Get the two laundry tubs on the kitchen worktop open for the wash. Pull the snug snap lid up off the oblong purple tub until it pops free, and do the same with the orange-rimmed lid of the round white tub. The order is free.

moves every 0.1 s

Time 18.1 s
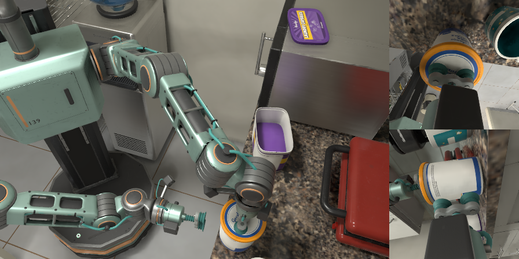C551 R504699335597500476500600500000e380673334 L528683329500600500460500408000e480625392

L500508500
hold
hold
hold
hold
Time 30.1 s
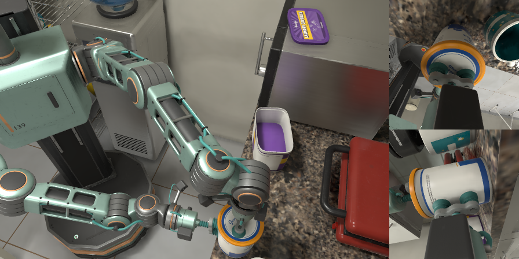C551 R514698332597500477500600501000e396680351 L526682328500600500476500403000e485632392

L509495501500500500500
R507510491 L507497497
hold
hold
L499501495
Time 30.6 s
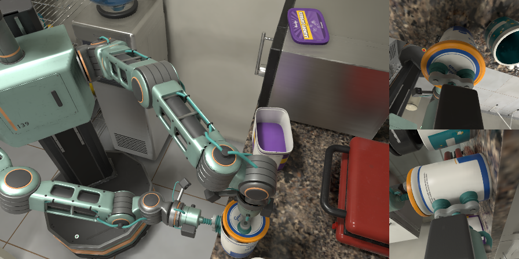C551 R515699333597500476500600500000e396680351 L529681329500600500476500403000e485632392

R502508492 L497493495
L497480496
R501507494 L498476500500503500500
L501482508500508500500
R501506494 L505491516501513500500
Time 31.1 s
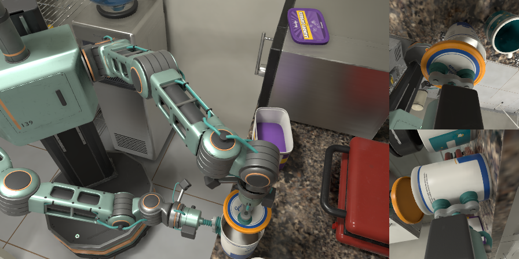C551 R515699332597499476501600500000e394680348 L529671332500600500468500405000e482625393

L507497521501517500500
R503505496 L508501524500519500500
R503505497 L508502526500519501500
R503504498 L509501526500519501500
L510501526500519500500
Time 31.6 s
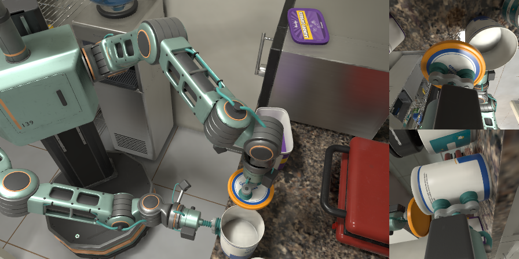C551 R515699332597500476500600500000e393679347 L532671346500600499437499422000e486612406

R503503498 L509502526501519500500
L508501525501519500500
R502502498 L508501525500519500500
R502502498 L508501526500518500500
L508501524500516500500
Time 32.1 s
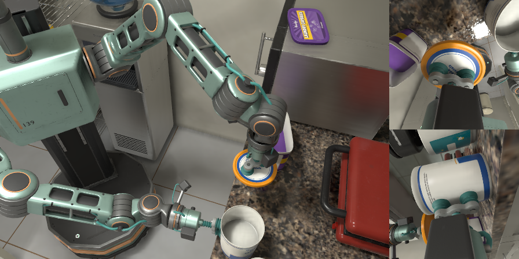C551 R515699331597500476500600500000e392679346 L536671359500600500416500446000e487604419

R502501499 L506501519500514500500
L504501512500509501500
L503501505501504500500
L501501500
L500501498500500500500
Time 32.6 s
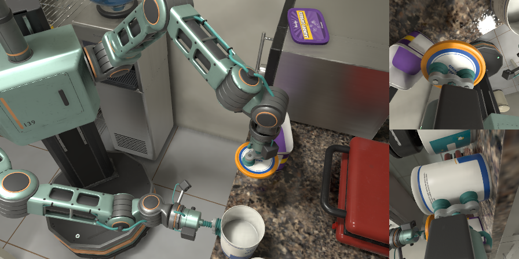C551 R515699331597500476500600500000e392678346 L538671365500600500409500459000e487601423

R502501499 L500501499
R502501500500500500530
R501501501
R500502501 L501507500
L502518500
